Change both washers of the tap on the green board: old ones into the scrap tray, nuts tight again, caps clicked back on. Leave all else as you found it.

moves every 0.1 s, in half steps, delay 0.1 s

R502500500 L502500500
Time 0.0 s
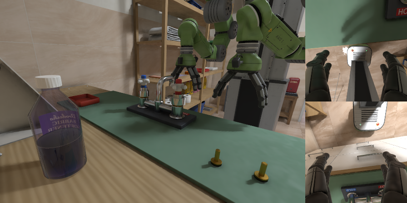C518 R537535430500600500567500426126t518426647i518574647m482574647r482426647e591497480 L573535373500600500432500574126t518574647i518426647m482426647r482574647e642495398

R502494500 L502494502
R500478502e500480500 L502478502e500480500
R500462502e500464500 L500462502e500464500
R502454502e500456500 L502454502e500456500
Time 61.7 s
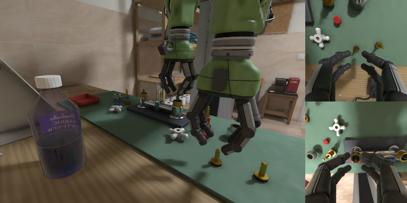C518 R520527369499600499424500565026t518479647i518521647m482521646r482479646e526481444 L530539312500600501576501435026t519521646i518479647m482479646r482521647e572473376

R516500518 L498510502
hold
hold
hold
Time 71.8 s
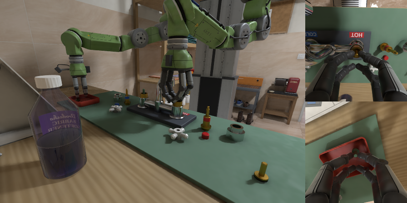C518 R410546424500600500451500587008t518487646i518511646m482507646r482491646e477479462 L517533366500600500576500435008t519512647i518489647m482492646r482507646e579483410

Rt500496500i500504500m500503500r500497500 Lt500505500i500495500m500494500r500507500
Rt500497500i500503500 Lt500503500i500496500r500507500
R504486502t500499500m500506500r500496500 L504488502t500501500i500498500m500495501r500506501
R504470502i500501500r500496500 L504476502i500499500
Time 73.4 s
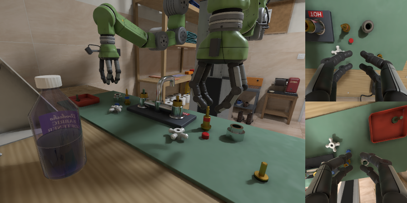C518 R454526410499600500435499576018t518483647i518517646m482517647r482484647e504482465 L535526327500600501576501435018t519517646i518483647m482483646r482516646e579475391

R603500467500488498500 L542506414
R603500469500488498500 L540516417
R603500469500490498500 L536534429e504486449
R599500472500490498500 L526554448
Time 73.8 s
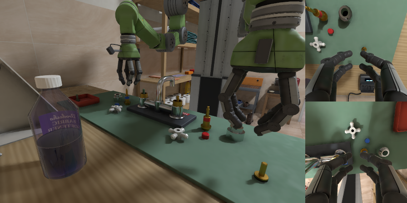C518 R479526402499600500429499570018t518483647i518517646m482517647r482484647e517484467 L545531307500600501576501435018t519517646i518483647m482483646r482516646e579470375

R582500478500490498500 L516556470
R557500485500490498500 L506544487
R530500494500492498500 L500524500
R510500501 L498508504
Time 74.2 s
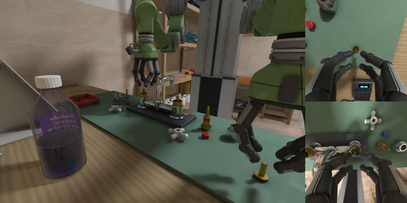C518 R492527398499600500424499565018t518483647i518517646m482517647r482484647e521484468 L547540302500600501576501435018t519517646i518483647m482483646r482516646e580472372

hold
hold
R500498502
hold
L500498504
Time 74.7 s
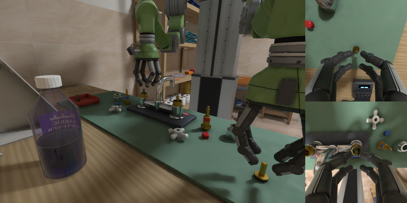C518 R492527398500600500424500565018t518483647i518517646m482517647r482484647e521484467 L547541302500600500576500435018t519517646i518483647m482483646r482516646e580472372

R498498504 L499498506
hold
hold
hold
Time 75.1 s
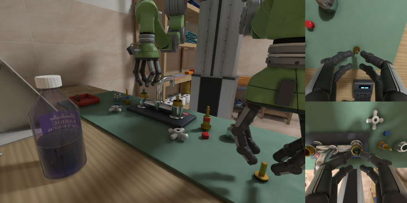C518 R492526398500600500424500565018t518483647i518517646m482517647r482484647e521484467 L547541302500600500576500435018t519517646i518483647m482483646r482516646e580473372

R500514504 L498510498
R500528504t500503500i500498500m500497500r500503500 L498524496t500498500i500503500m500502500r500498500
R498528502t500506500i500495500m500495500r500505500 L498528498t500496500i500505500m500504500r500496500
R498522502r500505500 L500522500i500505500
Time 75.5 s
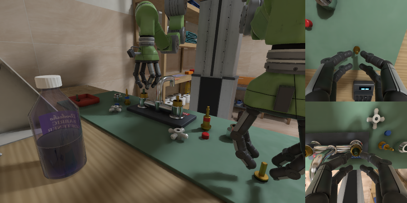C518 R492530398500600500424500565016t518484647i518516646m482516647r482485647e521487468 L546544301500600500576500435016t519516646i518484647m482484646r482516646e579473371

R500512504t500506500i500495500m500495500r500505500 L500510502t500496500i500505500m500504500r500496500
Rt500506500i500495500m500495500r500505500 Lt500496500i500505500m500504500r500496500
Rt500501500i500495500m500495500r500505500 L500496504t500496500i500505500m500504500r500496500
Ri500500499m500495500r500506500 Lt500501500i500501499m500504500r500496500
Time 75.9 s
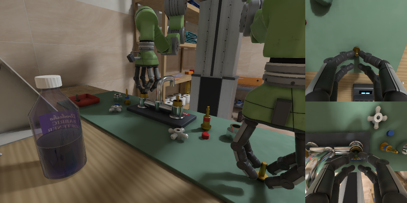C518 R492533398500600500424500565006t518490648i518512647m482510647r482491647e521488468 L546547301500600500576500435007t519512647i518489647m482489646r482511646e579474371

Rt500502499i500498499m500497500r500502500 Li500500499m500504500r500496500
Rt500510496i500490496m500492496r500508496 Lm500504500r500496500
Rt500516493i500481492m500484491r500516491 Lt500499500i500501500m500502500r500498500
Rt500518491i500475488m500479487r500521487 Lt500493497i500510496m500508496r500492496
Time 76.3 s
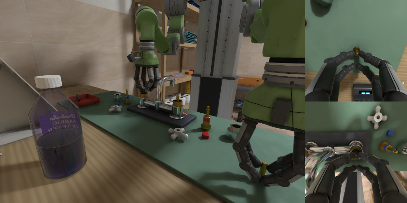C518 R492533398500600500424500565005t518491647i518512647m482506646r482494646e521488468 L546547301500600500576500435008t519513647i518489647m482493647r482507647e579474371

Lt500487495i500518492m500516492r500484492
Rm500481489 Lt500484493i500524488m500521488r500479488
Li500522489
hold
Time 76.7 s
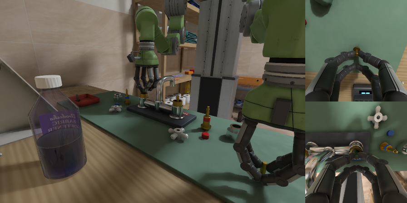C518 R492533398500600500424500565003t518492647i518511647m482505645r482495645e521488468 L546547301500600500576500435003t519511646i518491646m482495645r482505645e579474371

hold
R498500504
hold
hold
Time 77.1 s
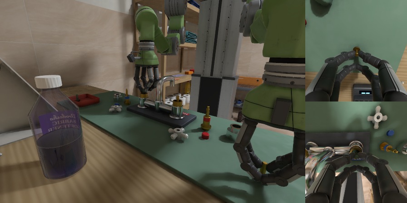C518 R492533398500600500424500565003t518492647i518511647m482505645r482495645e521488468 L546547301500600500576500435003t519511646i518492646m482495645r482505645e579474371

R500490504500502500500 L500480504
R500480504500506500500 L500460504
R500464504500508500500 L497432508
R498452504500508500500 L492410517
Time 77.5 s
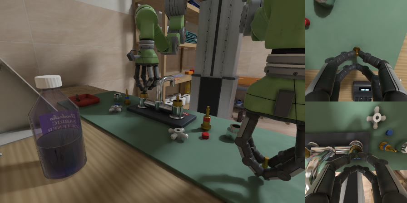C518 R492530399500600500426500567003t518492647i518511647m482505645r482495645e521486468 L546541301500600500576500435003t519511646i518492646m482495645r482505645e579472372

R489456505500506500500 L476408533
R477470509500506500500 L458424553
R457486513502508500500 L442452571
R438498518500506500500 L433478583
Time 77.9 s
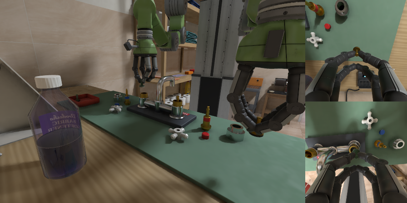C518 R488522400500600500429500571003t518492647i518511647m482505645r482495645e519481467 L540523309499600499576500435003t519511646i518492646m482495645r482505645e577469379

R426504521500506500500 L430494587
R422502522500506500500 L430498587
R424502521500508500500 L430498587
R424504521500508502500 L432498587
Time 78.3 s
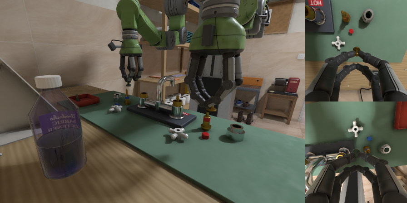C518 R474523403501600500432500574003t518492647i518511647m482505645r482495645e514481466 L526522325500600499576500435003t519511646i518492646m482495645r482505645e573471386

R422502522498506502500 L432500585
R424502521498506502500 L434500585
R424502521500508502500 L434498585
R422502522500508502500 L434498585
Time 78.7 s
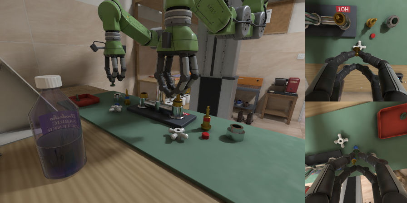C518 R455524408501600500437500578003t518492647i518511647m482505645r482495645e503479463 L509522346500600500576500435003t519511646i518492646m482495645r482505645e566474397

R424502521500506502500 L433498583
R424502521498506502500 L434498585
R424502521498506502500 L434498585
R426506521500506502500 L436498584
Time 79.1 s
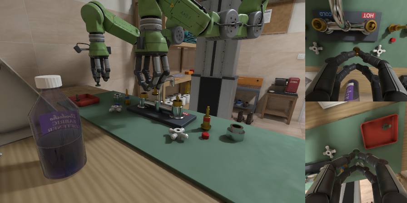C518 R437525412501600500441500581003t518492647i518511647m482505645r482495645e493477461 L493522364500600500576499435003t519511646i518492646m482495645r482505645e558474403

R432518518500508502500 L446498587
R439530515498508502500 L464500589
R459542511498506502500 L496506585
R479550509498506502500 L521512574
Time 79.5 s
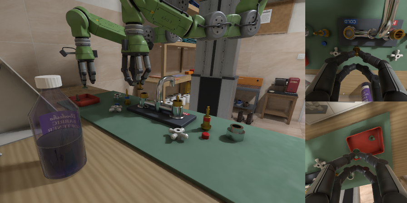C518 R422531416501600500446500584003t518492647i518511647m482505645r482495645e484476460 L482522383500600500576499435003t519511646i518492646m482495645r482505645e555475411

R494542503498508502500 L524522545
R502526500500506502500 L514526518
R504512500500504502500 L506520503
L502506500
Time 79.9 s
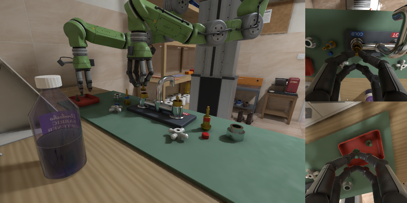C518 R420538416501600501449500586003t518492647i518511647m482505645r482495645e483478460 L486527392500600500576500435003t519511646i518492646m482495645r482505645e558480415

R502500500
hold
hold
hold
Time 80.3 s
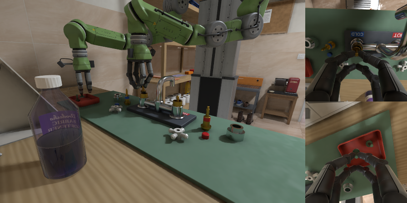C518 R419539416500600500450500587003t518492647i518511647m482505645r482495645e483479460 L485528392500600500576500435003t519511646i518492646m482495645r482505645e558480415

R506496499 L506498499
R508496499 L508498497
R506496499
hold
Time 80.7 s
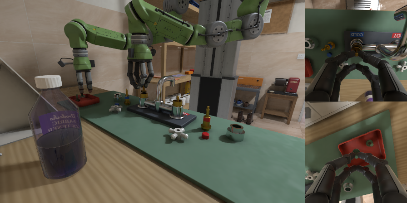C518 R420539416500600500450500587003t518492647i518511647m482505645r482495645e484479460 L486528392500600500576500435003t519511646i518492646m482495645r482505645e559480415

hold
hold
R504500500
R504504500 L502500500
R502508500 L502502500
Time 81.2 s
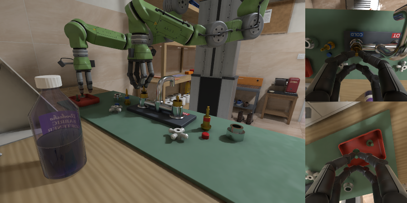C518 R420539416500600500450500587003t518492647i518511647m482505645r482495645e484479460 L486528392500600500576500435003t519511646i518492646m482495645r482505645e559480415

R502508502 L504504500
R502508502 L504504500
R504508502 L504506500
R504508500 L502506502
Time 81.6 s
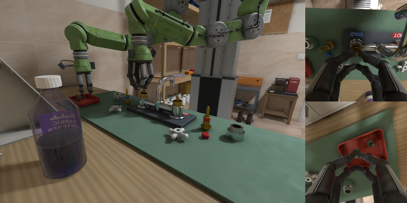C518 R420541416500600500450500587003t518492647i518511647m482505645r482495645e484480460 L486529391500600500576500435003t519511646i518492646m482495645r482505645e559481415

R504508500 L502506502
R502508500 L504508500
R502508502 L504510500
R504508502 L504510502
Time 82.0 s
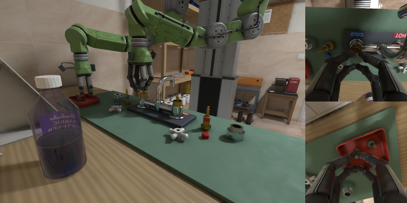C518 R420544416500600500450500587003t518492647i518511647m482505645r482495645e483480460 L486531391500600500576500435003t519511646i518492646m482495645r482505645e559482415

R504508502 L502508502
L504506500
hold
R504498500
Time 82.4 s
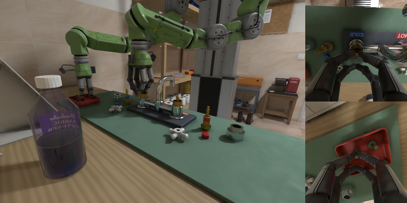C518 R420546416500600500450500587003t518492647i518511647m482505645r482495645e484481460 L486533391500600500576500435003t519511646i518492646m482495645r482505645e559483415

hold
hold
R502498502
hold
R500498502 L502500502
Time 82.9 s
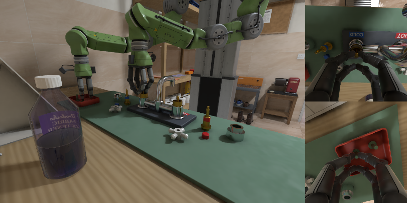C518 R420546416500600500450500587003t518492647i518511647m482505645r482495645e484481460 L486533391500600500576500435003t519511646i518492646m482495645r482505645e559483415

hold
hold
Rt500514493i500478489m500482491r500518490 Li500519490m500518490r500482490
R504500502500502500500t500507497i500489496m500492496r500508496 L502500500500502500500t500494497i500509496m500508496r500492496
Rt500499500i500500501m500501500r500500501 Lt500501500i500500501m500499500r500501500
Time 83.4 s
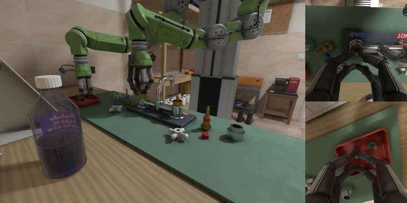C518 R420546416500600500450500587003t518492647i518511647m482506645r482495645e483481460 L486533392500600500576500435003t519511646i518491646m482495645r482505645e559483415

Ri500501500r500499500 Lt500501500i500499500
Rt500499500i500502500m500501500r500499500 Lt500501500i500498500m500499500r500501500
Rt500499499i500502499m500501499r500498499 Lt500502500i500498499m500498500r500502500
Rt500496499i500504499m500503499r500497499 Lt500503500i500497500m500497500r500503500
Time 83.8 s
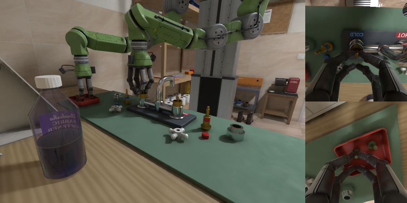C518 R420546416500600500451500587008t518490647i518513647m482508646r482493646e483481460 L486533391500600500576500435008t519513646i518489646m482492646r482507646e559483415

R504494500t500494499i500505499m500506500r500493500 L504494502t500504500i500497500
R504486500t500496500i500503500m500506501r500493501 L504480502t500503500i500498500
R504476500t500497500m500506501r500494501 L502466498i500497500m500495500r500506500
R506456501500496500500t500493500i500506500m500509501r500491501 L496464486t500506500i500492500m500489500r500511500
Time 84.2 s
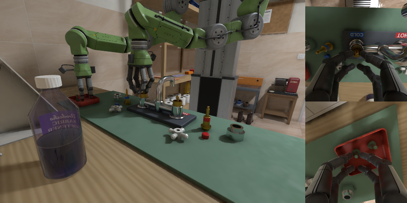C518 R420544416501600500451500587017t518484646i518517646m482513646r482487646e483481460 L486531392500600500576500435014t519517646i518486646m482490646r482510646e558481414

R510440501500494502500m500509501r500492500 L493470473i500492500m500489500r500511500
R524440499500492500500r500493500 L493488446m500492501r500508501
R544452499500488498500 L501502421m500496501
R564470498500486500500 L532504416i500498500
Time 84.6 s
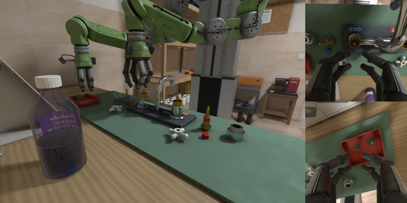C518 R423533416500600499446500584029t518478646i518522646m482522647r482478646e487478461 L484526383501600500576500435028t519522646i518479646m482479646r482521646e555477409

R580486498502488500500 L565500422m500499500r500501500
R589494499502488498500 L584498427498498502500
R589496499500488498500 L591496433
R587498500502488500500 L593498438
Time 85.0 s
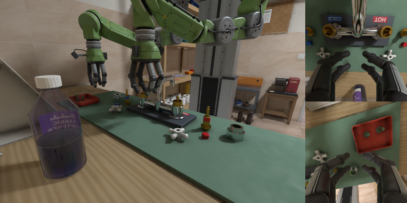C518 R440530416500600499438500579029t518478646i518523646m482522647r482477646e500482466 L497527365499600500576501435029t519522646i518477646m482478647r482522647e565480404

R585500500502488500500 L594500444500500498500
R584502498502488498500 L597502456
R582502498500488498500 L603502465
R579500501500488498500e524508511 L605500469e558500511
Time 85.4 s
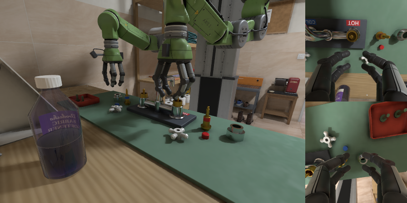C518 R458530415499600500432500573029t518478646i518523646m482522647r482477646e511485472 L519527354499600500576501435029t519522646i518477646m482478647r482522647e578483404

R571500501502488498500 L598502474
R552500500500488498500 L569514484
R532502500500488498500 L535522492
R514500500 L512514497
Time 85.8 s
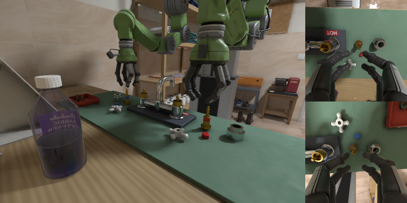C518 R471530415500600499425500566029t518478646i518523646m482522647r482477646e517487475 L536529349499600500576501435029t519522646i518477646m482478647r482522647e586484406

L502506500
hold
hold
hold
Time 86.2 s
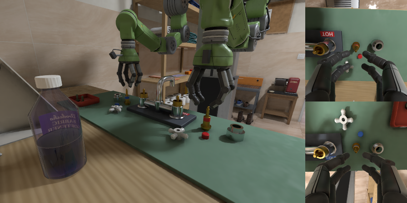C518 R472530415500600500424500565029t518478646i518523646m482522647r482477646e517487475 L537530349500600500576500435029t519522646i518477646m482478647r482522647e586484406

hold
hold
L500498502
hold
